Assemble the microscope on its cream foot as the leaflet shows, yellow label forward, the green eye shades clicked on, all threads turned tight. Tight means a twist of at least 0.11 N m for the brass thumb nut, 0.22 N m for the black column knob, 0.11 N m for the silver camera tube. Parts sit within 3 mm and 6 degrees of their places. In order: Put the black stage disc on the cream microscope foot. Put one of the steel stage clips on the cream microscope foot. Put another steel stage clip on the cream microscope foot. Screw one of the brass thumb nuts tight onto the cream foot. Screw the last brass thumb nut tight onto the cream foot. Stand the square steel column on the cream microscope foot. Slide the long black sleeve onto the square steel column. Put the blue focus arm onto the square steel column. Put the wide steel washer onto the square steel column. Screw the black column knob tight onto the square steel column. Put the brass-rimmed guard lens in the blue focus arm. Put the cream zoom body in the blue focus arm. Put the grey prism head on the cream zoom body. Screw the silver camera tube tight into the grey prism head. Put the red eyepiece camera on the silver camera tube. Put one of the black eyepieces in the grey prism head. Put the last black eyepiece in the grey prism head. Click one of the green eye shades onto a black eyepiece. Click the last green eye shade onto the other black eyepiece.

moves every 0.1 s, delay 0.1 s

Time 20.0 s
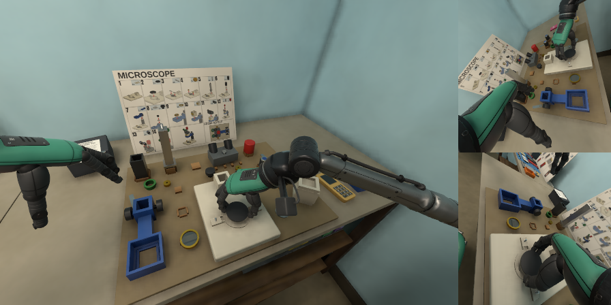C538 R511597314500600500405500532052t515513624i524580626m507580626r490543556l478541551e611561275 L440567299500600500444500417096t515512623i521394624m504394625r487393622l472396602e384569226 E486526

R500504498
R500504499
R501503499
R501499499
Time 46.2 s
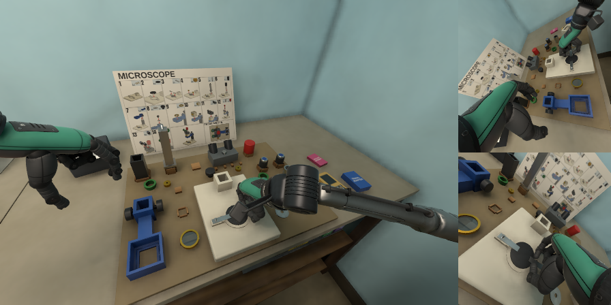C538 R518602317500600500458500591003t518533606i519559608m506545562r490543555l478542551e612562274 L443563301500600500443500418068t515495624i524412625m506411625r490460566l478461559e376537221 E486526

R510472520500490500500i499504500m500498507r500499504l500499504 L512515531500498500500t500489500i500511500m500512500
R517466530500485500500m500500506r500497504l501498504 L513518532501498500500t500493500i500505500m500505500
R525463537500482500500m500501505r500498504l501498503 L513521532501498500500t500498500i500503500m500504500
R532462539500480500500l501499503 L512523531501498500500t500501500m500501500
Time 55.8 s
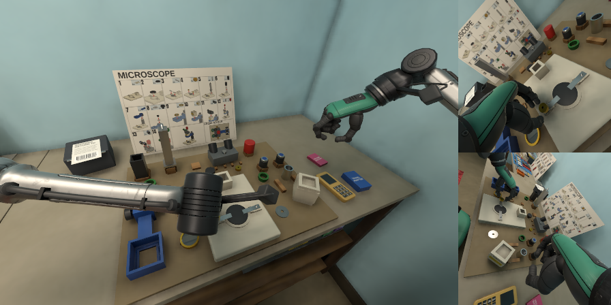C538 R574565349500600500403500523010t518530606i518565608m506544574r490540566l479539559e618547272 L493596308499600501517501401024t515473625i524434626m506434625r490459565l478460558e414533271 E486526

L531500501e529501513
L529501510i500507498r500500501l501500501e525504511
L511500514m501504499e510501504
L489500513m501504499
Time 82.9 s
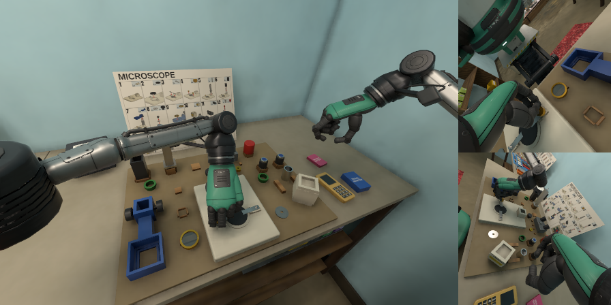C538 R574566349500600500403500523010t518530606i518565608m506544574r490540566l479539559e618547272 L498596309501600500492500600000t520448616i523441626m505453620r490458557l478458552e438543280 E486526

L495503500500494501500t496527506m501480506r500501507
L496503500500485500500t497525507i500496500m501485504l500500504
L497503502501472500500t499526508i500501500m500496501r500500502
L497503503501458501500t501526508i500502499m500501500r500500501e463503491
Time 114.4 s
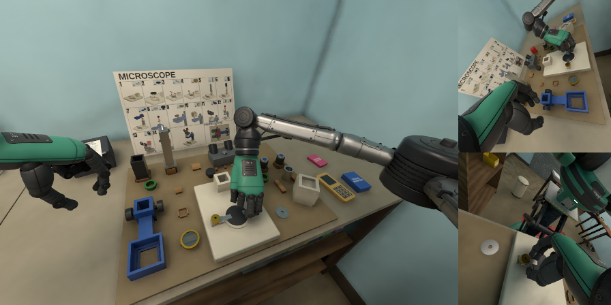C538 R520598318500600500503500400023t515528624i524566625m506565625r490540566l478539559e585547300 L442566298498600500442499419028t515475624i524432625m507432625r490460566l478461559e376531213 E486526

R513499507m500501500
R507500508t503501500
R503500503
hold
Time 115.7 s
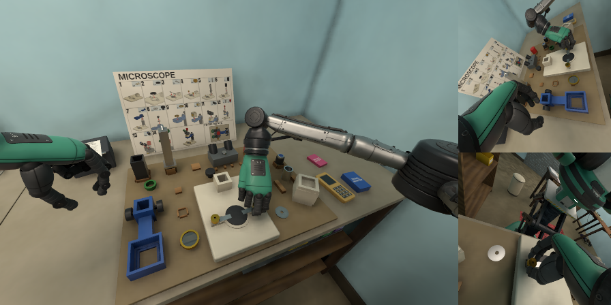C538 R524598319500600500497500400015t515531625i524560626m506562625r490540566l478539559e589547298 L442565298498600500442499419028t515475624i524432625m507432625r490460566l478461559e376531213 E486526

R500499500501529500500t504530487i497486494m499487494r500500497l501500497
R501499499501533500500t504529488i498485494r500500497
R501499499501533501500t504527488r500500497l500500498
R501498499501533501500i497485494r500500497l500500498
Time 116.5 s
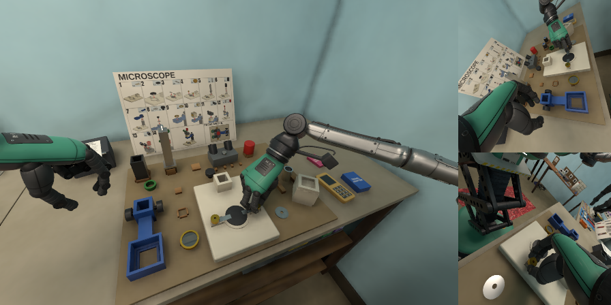C538 R524598319500600500418500443011t515535623i524561625m505561624r490540559l479540553e606546286 L442566298498600500442499419028t515475624i524432625m507432625r490460566l478461559e376531213 E486526

R501499499501534501500
R501499499501533501500i497483493r500501499l500501499
R501499499500533500500
R500499499500533500500
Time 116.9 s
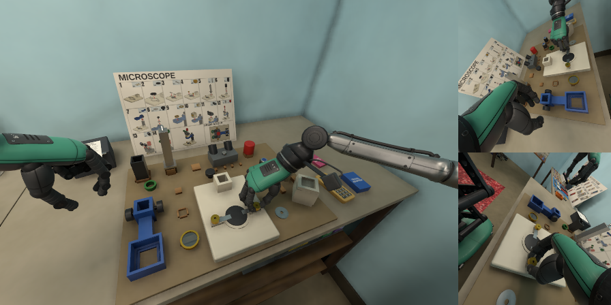C537 R524598319500600501401500489011t515535623i524561625m505561624r490541557l478541552e615544276 L442566298498600500442499419028t515475624i524432625m507432625r490460566l478461559e376531213 E486526

R500499499501533500500t503526489r499501499
R501499499501533500500
R501499499500534500500
R501499500500534500500
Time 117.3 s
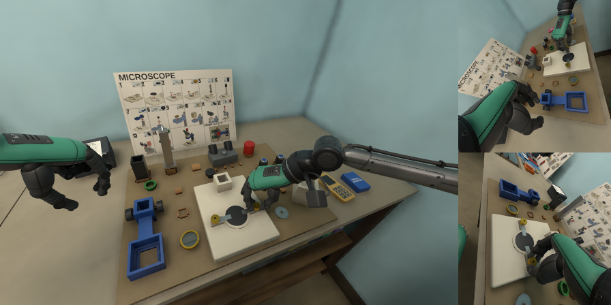C537 R524598319500600500407500536011t515535623i524560625m505560624r490542556l478542551e619543269 L442566298498600500442499419028t515475624i524432625m507432625r490460566l478461559e376531213 E486526

R501498500500531500500
R501498500501521500500
R501499500501510500500
hold
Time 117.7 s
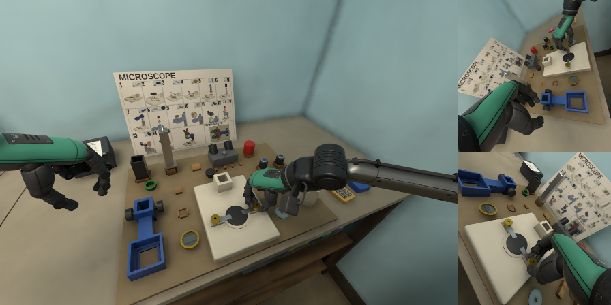C538 R524598319500600500426499567011t515534624i524560625m505560624r490542556l478542551e620543268 L442566298498600500442499419028t515475624i524432625m507432625r490460566l478461559e376531213 E486526

hold
R500500499500500500500
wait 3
R501499500t503523491i497486495m500490495r500501500
R501498500500499499500t501510497i499494498m500496498
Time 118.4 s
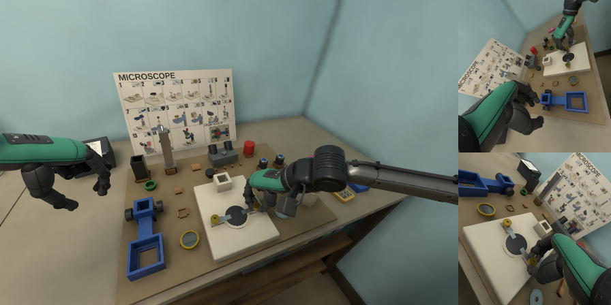C538 R524598319499600501427499568011t515534624i524560625m505560624r490542556l478542551e620543268 L442566298498600500442499419028t515475624i524432625m507432625r490460566l478461559e376531213 E486526

R501498500500498499500t500499500i500501500m500501500r500499500
R501499500500497500500t500499500m500501500r500499500
R501499500500489500500t500499500i500501500m500501500
R501499499500479500500t500499500i500502500m500502500
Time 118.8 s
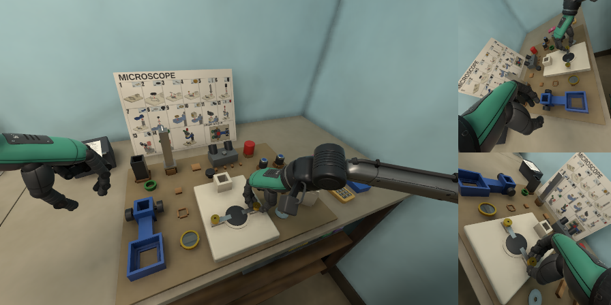C538 R524598319500600500425500566015t515532624i525562625m505562625r490542556l478542551e620543268 L442566298498600500442499419028t515475624i524432625m507432625r490460566l478461559e376531213 E486526

R501500499500468500500t500497500i500503500m500504500
R500500500499460500500
R500500500499453500500
R500500500500448500500t500499500i499500500m500499500r500500501l500500501
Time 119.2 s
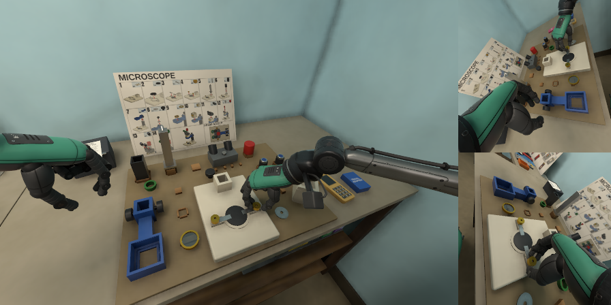C537 R524598319500600500405500530021t515530624i525565625m505565625r490542556l478542551e619543270 L442566298498600500442499419028t515475624i524432625m507432625r490460566l478461559e376531213 E486526

R500500500500446500500t500499500m500499500r500499502
R499499499499445500500l500500501e470506536
R499500499499445500500r500500502l500500501
R499500499500445499500r500500502l500500501
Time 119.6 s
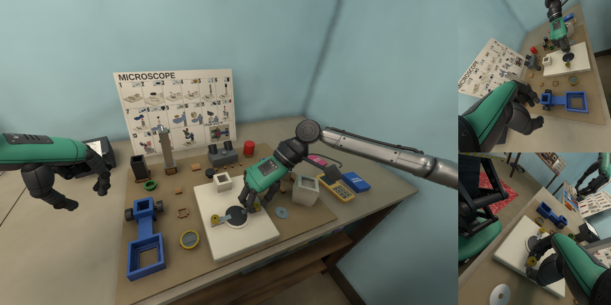C538 R524598319500600501411500455022t515529624i524566625m505565625r490541558l478541552e610546282 L442566298498600500442499419028t515475624i524432625m507432625r490460566l478461559e376531213 E486526

R499501498500445499500t500499500m501501500l500500501
R499500498500445499500r500500502l501498503e458502529
R499500498500445499500i500501500r500500502l501499503
R499500499500445498500m500501501r500500502l500500503e461488522
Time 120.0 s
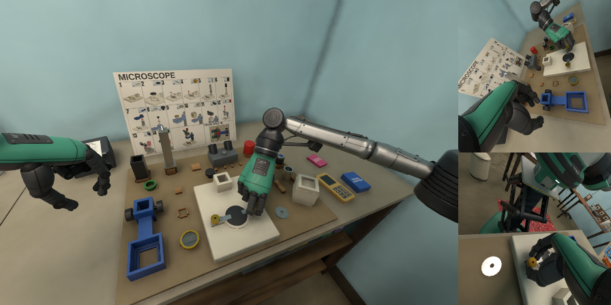C538 R524598319499600501460500408022t515528624i524566625m506565625r490541560l478541554e595549295 L442566298498600500442499419028t515475624i524432625m507432625r490460566l478461559e376531213 E486526

R500500499500452498500r500500502l500500502e469479517
R501499500501463498500r500500502e478475511
R501499499501477499500r500500502l501500501
R501499499500490499500r500500502l501500501e492492503
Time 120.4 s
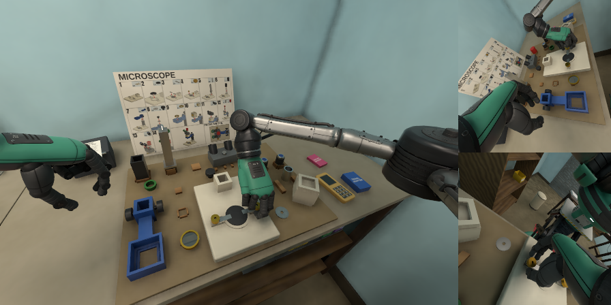C538 R524599319499600500537500407024t515528624i524566625m506567626r490541563l478540557e583542301 L442566298498600500442499419028t515475624i524432625m507432625r490460566l478461559e376531213 E486526

Rr500500502
Rl500499501
Rt500499501i500499500m500499500l500499501
Rt500504501i500495500m500494500
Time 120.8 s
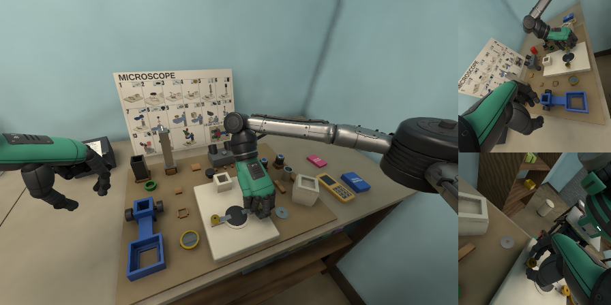C538 R524599319500600499545500411024t515527624i524566625m506567626r490541565l479540559e581540302 L442566298498600500442499419028t515475624i524432625m507432625r490460566l478461559e376531213 E486526

R500499499501501500500i500495500e500496500
R500499500501502500500t500506500i500494500m500494500e499493500
R501500500500502500500t500501500i500494500m500494500e499493500
R501500499500505500500t500504499i499498499m500498499e500496500
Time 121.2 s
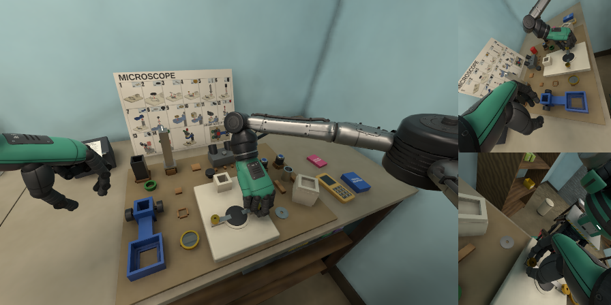C537 R524599319500600500543500410016t515530625i524562626m506561626r490541566l478539559e581538302 L442566298498600500442499419028t515475624i524432625m507432625r490460566l478461559e376531213 E486526

R500500499500511500500t502516495i498494497m500493496r500500499l501500499e504500499
R500500500500519501500t503528489i498489495m500489493r500500497l501500497
R501499500500527501500t504533485i498486494m499485492
R501499499501532500500t504531487i497485495r500500497l501500497
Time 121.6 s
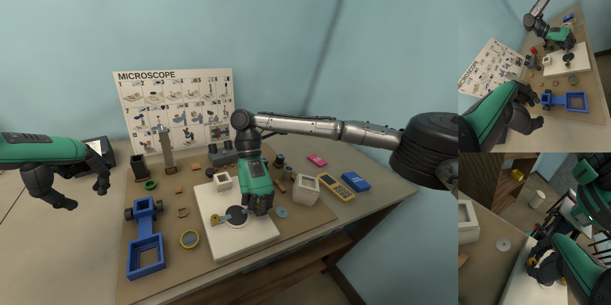C538 R524598319499600500524500403013t514533624i524560625m507560625r490541564l479539557e583537301 L442566298498600500442499419028t515475624i524432625m507432625r490460566l478461559e376531213 E486526

R501499499501534500500t506530487r500500497e519500491
R500499499501534501500t508530487i497487495m499483492l500500498
R499499500501533501500m499482491r500500497l500500498
R499499500500528501500
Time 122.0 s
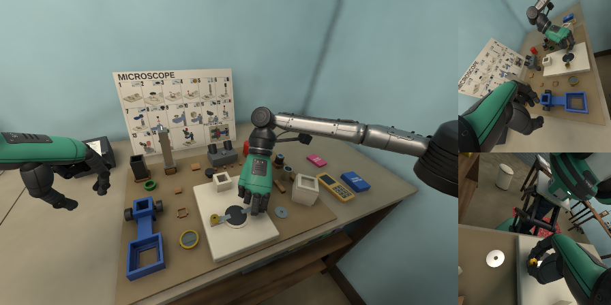C538 R524598319500600500476500403012t514533624i523558625m506562626r490540560l479539554e591538297 L442565298498600500442499419028t515475624i524432625m507432625r490460566l478461559e375531213 E486526

R500499500500519501500t505521492i499492497m499485494r500501497l500501498
R499499500501513500500t505523491i498490496m500484493l500501498
R500499500501512500500t505526489i497488495
R500499500500512500500t505529488i497486495m500483492r500501499l500501499
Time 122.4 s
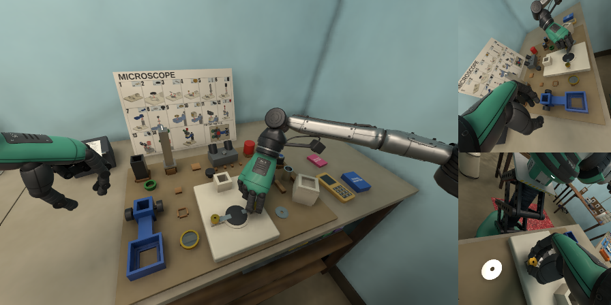C538 R524598319500600500451500413011t515534624i524559625m506561625r490541557l479540552e598539293 L442566298498600500442499419028t515475624i524432625m507432625r490460566l478461559e376531213 E486526

R501499500500511500500
R501499500501516500500r499501499l500501499
R501499500501526500500m498482491r499501499
R501499500501526501500
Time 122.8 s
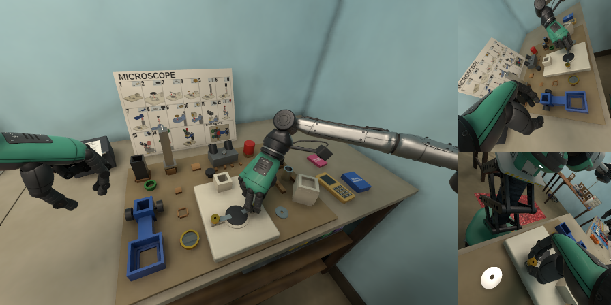C538 R524598319500600500433500426011t513534624i525559625m508561626r490542556l478541551e602539290 L442566298498600500442499419028t515475624i524432625m507432625r490460566l478461559e376531213 E486526

R502499500501519501500t508529488
R501499500500514500500
R501499501500512500500
R501499500501511500500
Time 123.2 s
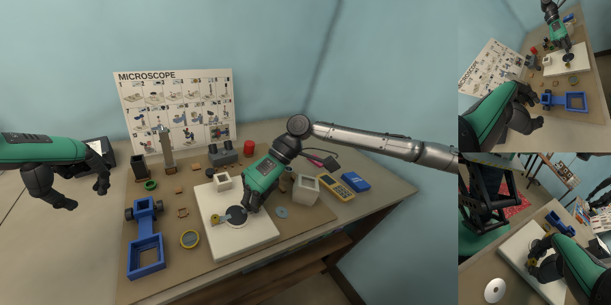C538 R524598319500600500415500447011t512534624i525558625m508562626r490542556l478542551e608540285 L442566298498600500442499419028t515475624i524432625m507432625r490460566l478461559e376531213 E486526

R501499500501511500500t510528487m497481490r500501500
R501499501501512500500
R501499501500512500500
R500498500500511500500e504496495
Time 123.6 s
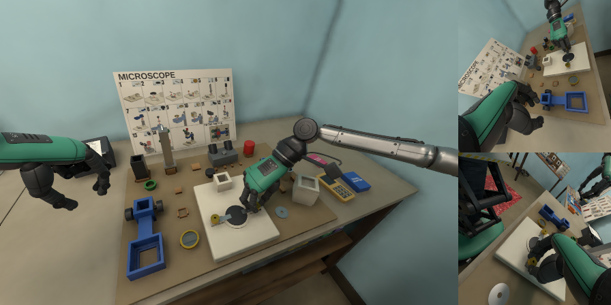C538 R524598319500600500408500461010t514535624i525559625m505561625r490543556l478542551e611540282 L442566298498600500442499419028t515475624i524432625m507432625r490460566l478461559e376531213 E486526

R500498500501511500500t510527488i496485494m500483492
R500499500501511500500
R501499500501512500500
R501499500500512500500
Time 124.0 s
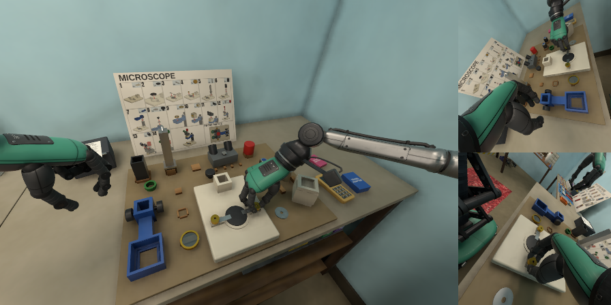C537 R524598319500600500403500476010t515535624i525559625m504560625r490543556l478542551e613539279 L442566299498600500442499419028t515475624i524432625m507432625r490460566l478461559e376531214 E486526

R501499500500512500500
R501499500501511500500
R501499499501511500500
R500499499500511500500
